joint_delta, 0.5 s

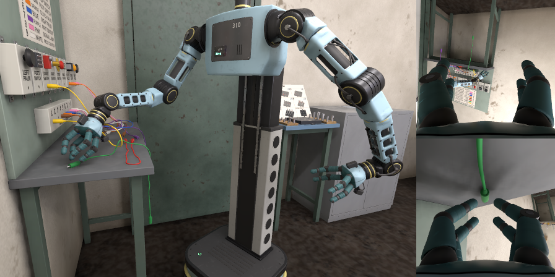R joints 22 19 -21 73 37 -44 -107, 636 -189 862, 65 31 -69, -42 91 0, 25, tips 18 -20 131, 19 21 131, -19 21 131, -19 -21 131. L joints -14 50 -117 43 66 97 -97, 3 366 754, 64 -67 -39, 68 72 -12, 112, tips 19 66 131, 19 -66 131, -19 -66 131, -19 66 131. Torso joints 790. Base. Camera 844 626 1101, -69 -69 -24, -71 70 2

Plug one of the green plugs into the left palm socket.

R489495497474512553478501t500500500i500500500m500499500r500500500 L500500500501500500500500t500500500r500500500 B500500500
